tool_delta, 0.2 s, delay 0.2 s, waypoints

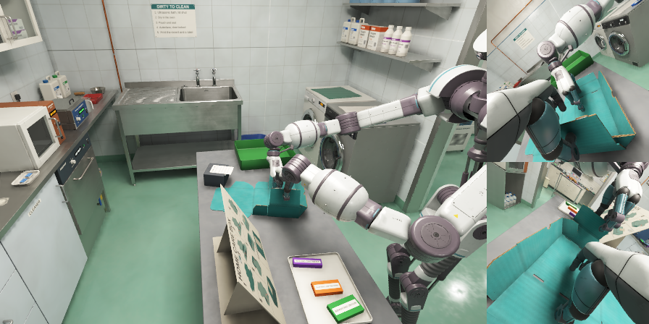R 175 822 1163, -1 100 0, -2 0 -100, 59, tips 20 5 153, 20 113 154, 9 54 91. L 173 719 1001, -10 99 13, 20 14 -97, 34, tips 24 -21 138, 24 -95 140, 8 -54 93. Base. Camera 843, 0 50 87, 100 -1 0

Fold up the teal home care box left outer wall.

R503497521500501500498t502500501i501497501m500500499 L478559500500500500502t499502503i499499503m500500500 B500500499
